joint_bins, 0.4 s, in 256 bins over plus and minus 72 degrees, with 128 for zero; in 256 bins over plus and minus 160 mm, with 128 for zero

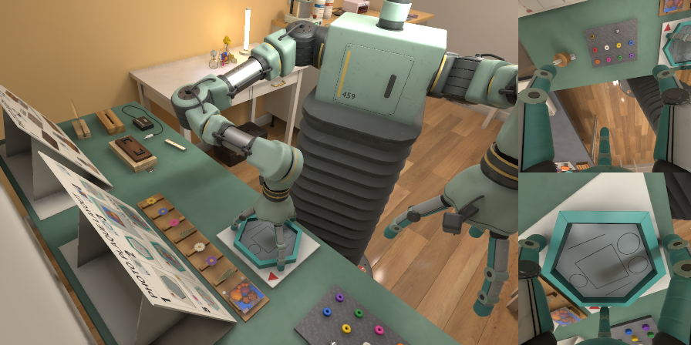R joints 72 29 -87 108 -142 109 123, 445 -99 23, 0 0 -100, -19 98 0, 142, tips 0 -92 141, 79 45 141, -80 46 140. L joints 112 33 -99 81 -112 118 -83, 555 211 290, 0 0 -100, 0 -100 0, 142, tips 0 82 147, 71 -41 147, -71 -41 147. Torso joints 401. Base. Camera 948 60 654, -72 -29 -63, -43 90 8

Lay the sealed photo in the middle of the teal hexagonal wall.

136 127 128 125 135 130 114 255 128 130 129 126 127 129 130 127 130 128 128 128 128 128 128 128 255 128 128 128 128 128 128 128 128 128 128 128 128 128
